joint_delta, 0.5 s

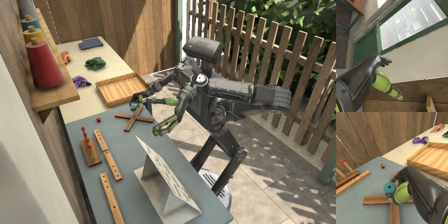R joints 106 137 -139 129 -1 -22 126, 290 -463 112, 66 34 -67, 49 -87 3, 21, tips 15 22 124, 14 71 125, 7 45 63, -11 43 56, -22 41 51. L joints 4 129 30 117 -112 63 0, 485 333 649, 97 -26 -2, -24 -91 32, 96, tips 15 12 123, 21 -106 124, 4 -106 125, -13 -107 122, -28 -104 102. Torso joints 455. Base. Camera 741 933 1151, -37 -71 -60, -88 48 -2

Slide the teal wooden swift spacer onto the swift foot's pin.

R492498509505506498501485t501514497i502484496m500499500r500500500l500500500 B500500500
